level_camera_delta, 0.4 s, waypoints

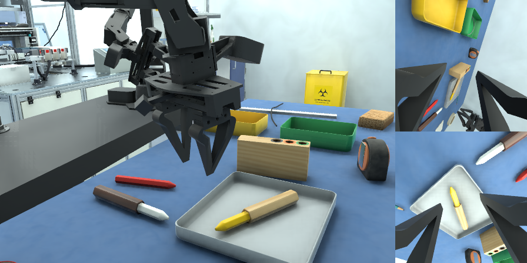R -2 163 409, 13 99 9, -57 0 82, 52. L -62 117 849, 80 47 -38, 40 -88 -26, 42. Camera 1123, -1 30 95, 100 2 0

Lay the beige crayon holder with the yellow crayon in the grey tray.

R495495499500500500500 L500500500500500500500
